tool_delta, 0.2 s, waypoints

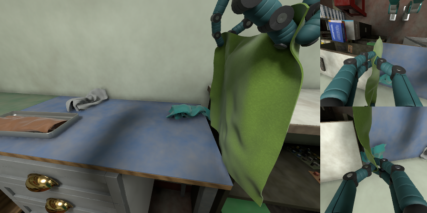R 158 -28 331, -13 96 23, -97 -17 15, 0, tips 0 -2 145, 12 5 148, -12 2 146. L 128 -20 132, 31 95 -4, -94 31 14, 0, tips 0 5 145, 12 -3 147, -12 -3 147. Base. Head 9 26. Camera 1075, 0 44 90, 100 0 0

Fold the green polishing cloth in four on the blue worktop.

Rt500521487i500481490m500484492 Lt500479488i500518491m500519491 B500500500
